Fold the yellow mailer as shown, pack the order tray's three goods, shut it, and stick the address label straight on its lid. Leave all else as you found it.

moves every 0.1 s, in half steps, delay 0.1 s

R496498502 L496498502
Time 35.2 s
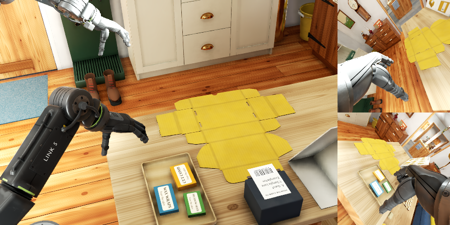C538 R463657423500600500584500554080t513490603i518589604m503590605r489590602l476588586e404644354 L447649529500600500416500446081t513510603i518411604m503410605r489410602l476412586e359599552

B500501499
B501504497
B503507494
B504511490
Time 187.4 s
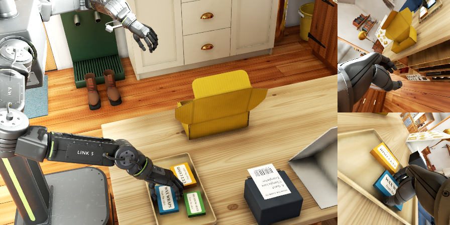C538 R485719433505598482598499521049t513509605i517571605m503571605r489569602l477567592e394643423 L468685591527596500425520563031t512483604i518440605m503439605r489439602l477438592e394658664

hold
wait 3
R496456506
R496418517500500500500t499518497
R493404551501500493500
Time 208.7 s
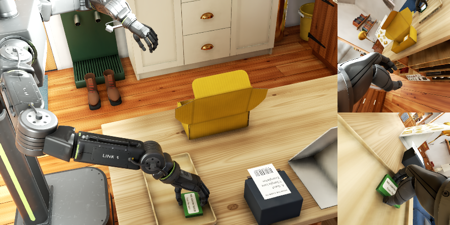C538 R503719427503598482599500516047t514509605i517569606m503569605r489567603l477566592e409649429 L468685591527596500425520563031t512483604i518440605m503439605r489439602l477438592e394658664

Rt500519497i500494499m501495499r501498499
Rt499519497i500491499m500492499l500499500
Rl500498500
hold
Rm501491498
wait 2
R493456505
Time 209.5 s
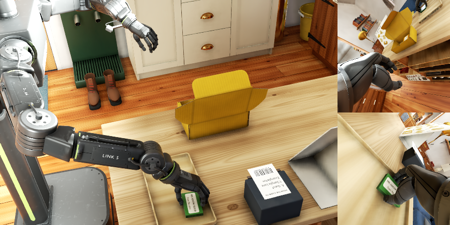C538 R503719427503598481599500516044t514511605i518569605m503569605r490567602l477565592e409649429 L468685591527596500425520563031t512483604i518440605m503439605r489439602l477438592e394658664

R487418514499498498500
R465406541501496493500
R445422569502494488500
R426448592503494486500
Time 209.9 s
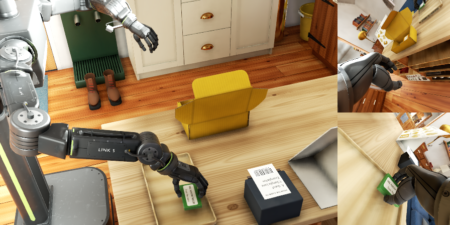C538 R501710430505598481599498516044t513511605i518569605m504569605r490566602l477565592e405646426 L468685590527596500425520563031t512483604i518440605m503439605r489439602l477438592e394658664

R420466604503494486500
R422478614503494488500
R429482619503494488500
R443484627504494490500
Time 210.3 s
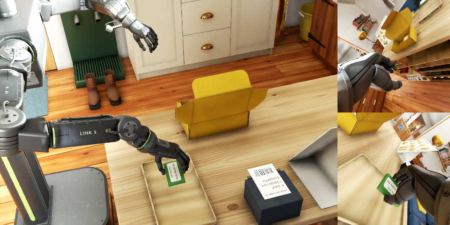C538 R488702448514597482597489520044t513511605i518569605m504569605r490565602l477565592e392641422 L468685590527596500425520563031t512483604i518440605m503439605r489439602l477438592e394658664

R456486632
R466488634503498497500
R471490636
R473490635501500497500
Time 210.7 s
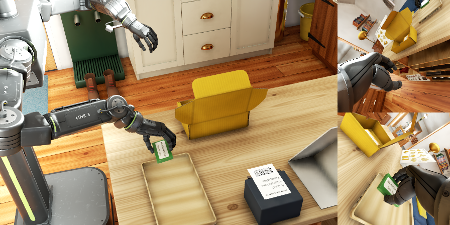C538 R481700470519597484597485521044t513511605i518569605m504569605r490565602l477565592e397643423 L468685591527596500425520563031t512483604i518440605m503439605r489439602l477438592e394658664

R475488635e586526533
R476488637501500497500e597522543
R483488633501498497500e605522557
R510488624500498500500e610522568
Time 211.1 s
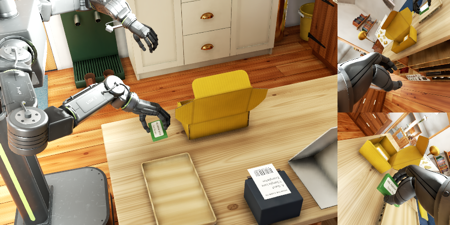C538 R477699493520597484596484521044t513511605i518569605m504569605r490565602l477565592e412647430 L468685591527596501425520563031t512483604i518440605m503439605r489439602l477438592e394658664

R543490610499498503500
R580492585501498506500
R605492564499498507500
R622492546499498507500
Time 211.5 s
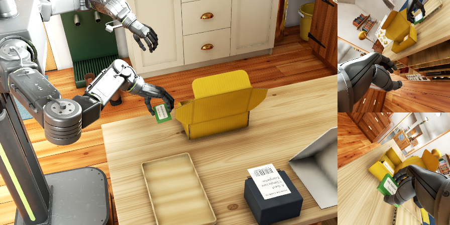C538 R486698510518597484597486522044t513511605i518569605m504569605r490565602l477565592e429650443 L468685591527596500425520563031t512483604i518440605m503439605r489439602l477438592e394658664

R628492539499496507500
R630494536499496509500e564496584
R624494532e557494582
R587494521500498504500
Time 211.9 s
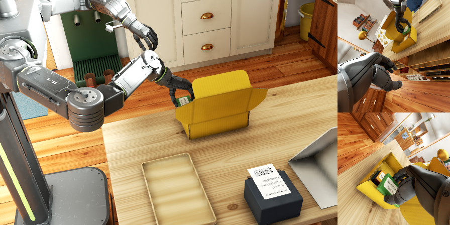C538 R507697517512598483597492524044t513511605i518569605m504569605r490565602l477565592e440650456 L468685591527596501425520563031t512483604i518440605m503439605r489439602l477438592e394658664

R546494511500500500500
hold
hold
R499498498501500497500
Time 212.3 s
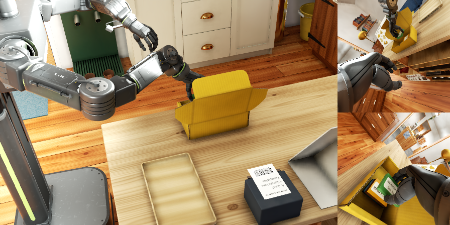C538 R515696520511598483597494524044t513511605i518569605m504569605r490565602l477565592e442649460 L468685591527596500425521563031t512483604i518440605m503439605r489439602l477438592e393658665

R499500498t501519496r499500501
hold
R507512495499500503500
R518536492496498510500m500491498r500499500
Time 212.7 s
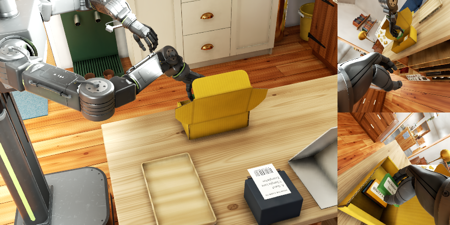C538 R516697520511598483597493524044t513512604i518569605m504569606r489565602l477565592e442650460 L468685591527596500425520563031t512483604i518440605m503439605r489439602l477438592e393658664

R525558492497498514500
R517570495498498510500
R507564497
R499550498
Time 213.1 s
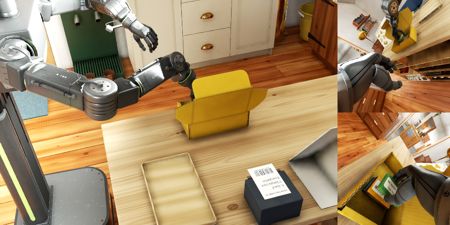C538 R519706518505598482597500525044t514512604i518569605m503569606r489565602l477565592e444654464 L468685591527596500425520563031t512483604i518440605m503439605r489439602l477438592e394658664

R497532499
hold
hold
hold
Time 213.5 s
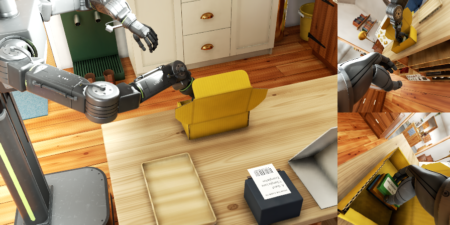C538 R519712518505598482597500525044t514512604i518569606m503569606r489565602l477565592e444656465 L467685591527596500425521563031t512483604i518440605m503439605r489439602l477438592e393658665

hold
R497502499501500502500t500509499i500495500m500495499
Rt499500500i500499500m500499500r500500501
Rt500499500i500501500m500501500r500501500l500501500
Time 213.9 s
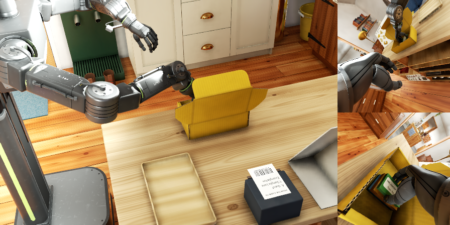C538 R519712518505598481597500525045t514511604i518569606m503569606r489565602l477565592e444656465 L468685591527596500425521563031t512483604i518440605m503439605r489439602l477438592e393658664

Rt500499500i500502500m500502500r500502500l500502500
Rt500499500i500502500m500502500r500503500l500503500
Rt500498500i500503500m500503500r500504500l500504500
Rt500494500i500505500m500505500r500511500l500509499
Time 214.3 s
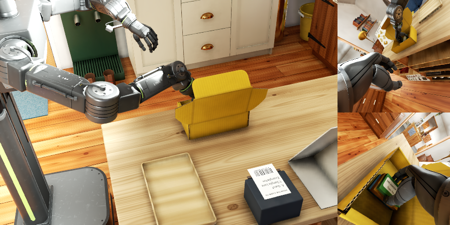C538 R519712518505598482597500525050t514509604i518572606m503572606r489567602l477568592e444656465 L468685591527596500425521563031t512483604i518440605m503439605r489439602l477438592e394658664

Rt499495500i500503500m500503500r501511500
Rr501506500
Rr500500501l500502500
hold
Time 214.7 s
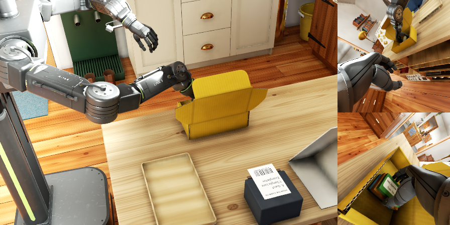C538 R519712518505598482597500525058t513504604i518575606m503575606r490577602l477576591e443656465 L468685591527596500425521563031t512483604i518440605m503439605r489439602l477438592e393658664

hold
R490452502500500496500r500499500e501478491 L501498523491488504500
R480408504505500491500e496460476 L503496549482474510500
R459390505516500491500 L505494567475466513500
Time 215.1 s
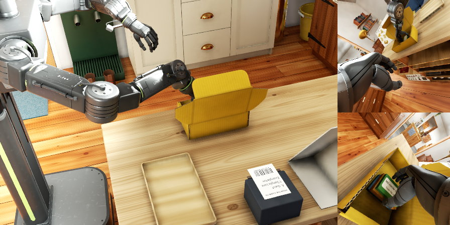C538 R518706519507598482597498525058t513504604i518575606m503575606r489575603l477577591e443653463 L468685594525597498421521557031t512483604i518440605m503439605r489439602l477438592e391658666

R438400503531498496500 L505494572471462514500
R428422498539496501500 L507494573471462514500
R426440495546492506500 L506494571471462514500
R427452492548492510500 L507494573473462514500
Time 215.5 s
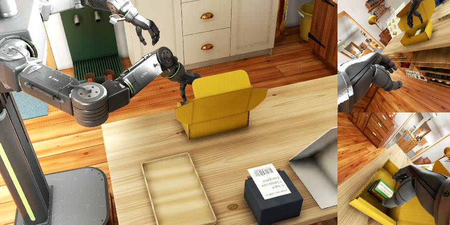C538 R508692519508600502596491526058t513504604i518575606m503575606r489575602l477577591e436649451 L469684606518597486409522535031t512483604i518440605m503439605r489439602l477438592e384657670

R427456492550490511500 L507494573473462514500
R427456492550490511500 L507494573473460514500
R431458492548492510500 L505494574471460513500
R451470493534494507500 L505496574473460514500
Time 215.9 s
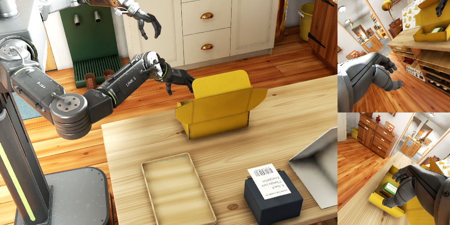C538 R496684519502595530595489529058t513504604i518575606m503575606r489575602l477577591e426648439 L470683618515595474402518510031t512483604i518440605m503439605r489439602l477438592e378656672

R472484497 L506496569473464514500
L503496549482474510500
L501498528
hold
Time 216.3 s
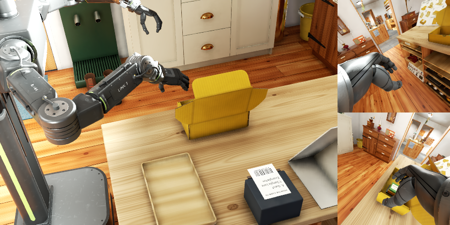C538 R492683519500593537595488529058t513504604i518575606m503575606r489575602l477577591e423648437 L471683627514593465401512492031t512483604i518440605m503439605r489439602l477438592e375655673

hold
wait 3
L499500498
R497500499 L498500496
hold
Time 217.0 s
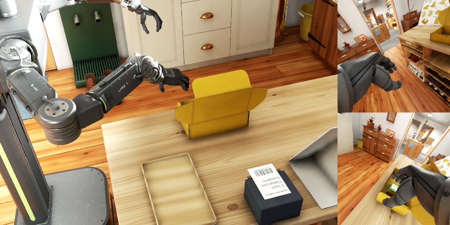C538 R492683519500593537595488529058t513504604i518575606m503575606r489575602l477577591e422648437 L471683627514593465401512491031t512483604i518440605m503439605r489439602l477438592e375655673

hold
hold
hold
B501502497
B503507491
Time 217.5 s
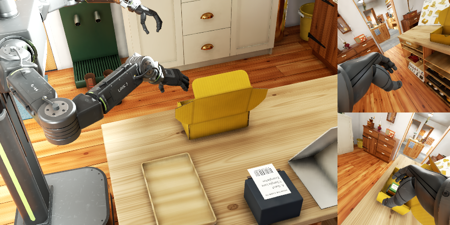C538 R492683519500593537595488529058t513504604i518575606m503575606r489575602l477577591e422648437 L472683626514593465401512491031t512483604i518440605m503439605r489439602l477438592e375655674

B505513485
B508519479
R500498504500500500500 B510524472
B512529466
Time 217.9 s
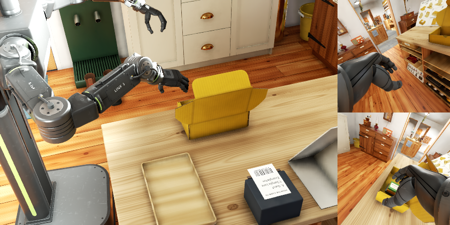C538 R492683518502593537597488523058t513504604i518575606m503575606r489575602l477577591e417648441 L478683627512593464401512498031t512483604i518440605m503439605r489439602l477438592e385655680

B514534460
B516538455
B519542450
B521546445
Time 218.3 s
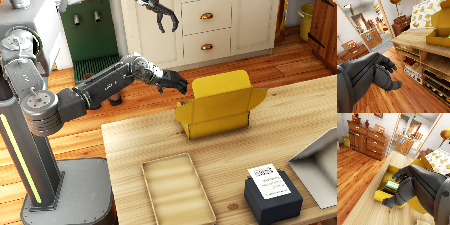C538 R491683516507593537599488509058t513504604i518575606m503575606r489575602l477577591e406648450 L492683625507593463401512511031t512483604i518440605m503439605r489439602l477438592e407655691

R499500503 B522550441
B524554437
B526556433
B527558429
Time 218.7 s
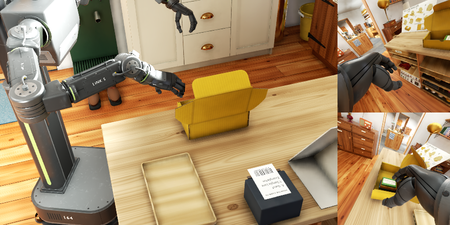C538 R490683513514593535599488490058t513504604i518575606m503575606r489575602l477577591e394648465 L512683621499593462405512530031t512483604i518440605m503439605r489439602l477438592e441655701

B528561427
B529563425
B530564423
B530565422
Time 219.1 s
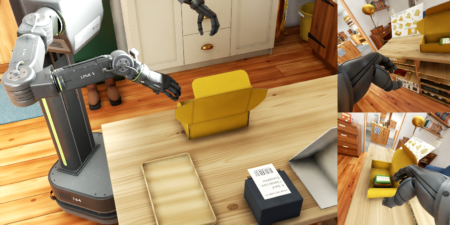C538 R487683511522593531594488468058t513504604i518575606m503575606r489575602l477577591e382648486 L534683610491593464415512551031t512483604i518440605m503439605r489439602l477438592e483655705

B531566422
B531566422
B531565422
B530564422
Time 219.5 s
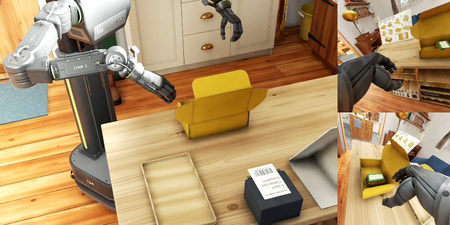C538 R485683509529593524583488446058t513504604i518575606m503575606r489575602l477577591e377648510 L554683595482593467430512570031t512483604i518440605m503439605r489439602l477438592e527655698

B529563424
B529562426
B528560428
B526557431
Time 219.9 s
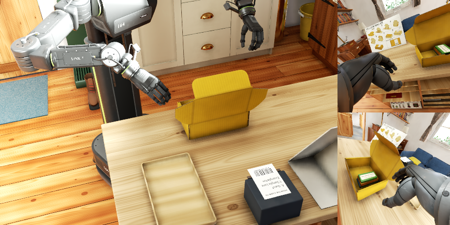C538 R481683508533593517569488428058t513504604i518575606m503575606r489575602l477577591e376648533 L568683575475593472448512584031t512483604i518440605m503439605r489439602l477438592e566655682

B525554435
B523551439
B521548443
B520544448
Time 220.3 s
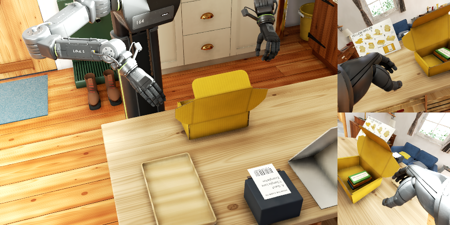C538 R478683508536593511554489417058t513504604i518575606m503575606r489575602l477577591e380648553 L576683557470593477465512593031t512483604i518440605m503439605r489439602l477438592e595655663

B518540453
B515536458
B513531463
B511526469
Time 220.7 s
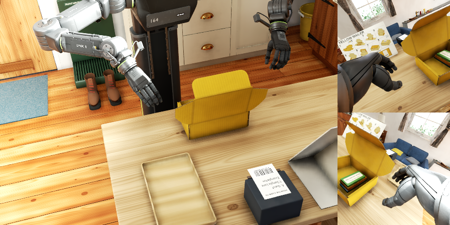C538 R476683507537593506542489410058t513504604i518575606m503575606r489575602l477577591e385648565 L580683544467593481477512597031t512483604i518440605m503439605r489439602l477438592e612655646

B509521475
B506516481
B504510488
B502505495
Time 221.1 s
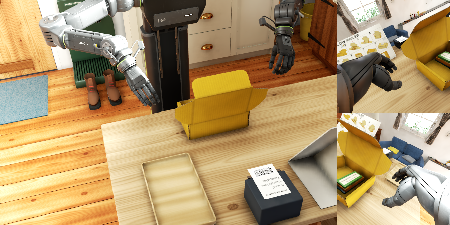C538 R475683508537593503537489408058t513504604i518575606m503575606r489575602l477577591e387648571 L581683537466593483483512598031t512483604i518440605m503439605r489439602l477438592e619655638

hold
hold
hold
hold
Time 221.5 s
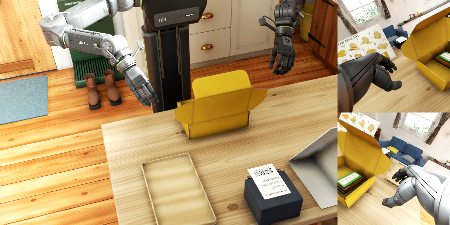C538 R475683508538593503537488408058t513504604i518575606m503575606r489575602l477577591e388648571 L581683537466593483483512598031t512483604i518440605m503439605r489439602l477438592e620655637

hold
R508502462504504500500t500504500i500498500m500496500r500497500l500496501 L504502459503498503500
R517504423510506498500t500510500i500492500m500491500r500491500l500491501 L510504415507496506500
R524508392514510498500t500512500i500490500m500488500r500489500l500488500 L512508382510496509500
R530510387514512498500t500510500i500490500m500493500r500490500l500491499 L509510374513494510500
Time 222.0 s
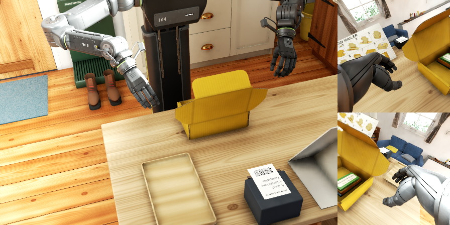C538 R477683500538592506535492407047t513510605i518570606m503569606r489569603l477569592e394650565 L582683529464592485482509598031t512483604i518440605m503439605r489439602l477438592e616658626

R546506415515520500500t500503500i500495500m500494500l500498499 L485506393515484509500
R560500453513526501500t500503500i500495500l500499500 L459502420514476507500
R551496482509522501500i500497499m500498499 L458498453508478503500
Rt500509499i500494499m500497499 L474496479
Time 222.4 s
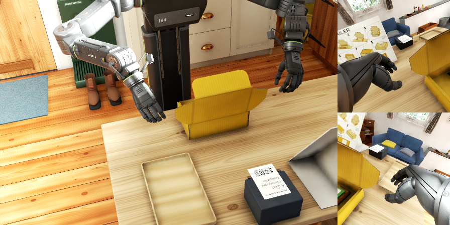C538 R485685486539591511524501403032t513517605i518562606m503561606r489561603l477564592e407650556 L579685511460591491474499596031t512483604i518440605m503439605r489439602l477438592e608659610

Rt500501500i500499500m500499500
Ri500501500 L496498500500498500500
Rm500501500
hold
